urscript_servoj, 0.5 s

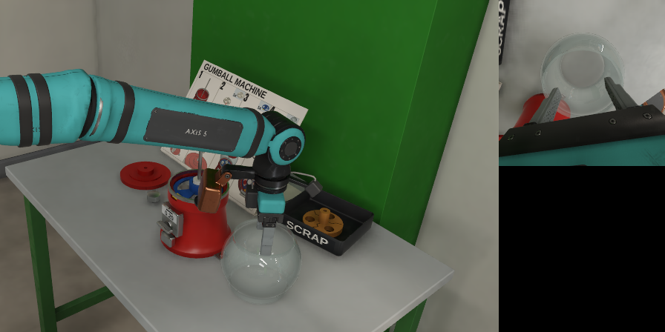R joints -2 -2 110 0 72 -151, 628 23 124, 0 0 -100, -45 -90 0, 78. Camera 101 -700 776, 48 73 -48, 86 -50 9
servoj([-0.0405, -0.0279, 1.9120, -0.0010, 1.2523, -2.6390])
rq_move(75)

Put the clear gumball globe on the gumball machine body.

servoj([-0.0401, -0.0255, 1.9176, -0.0010, 1.2461, -2.6393])
rq_move(0)
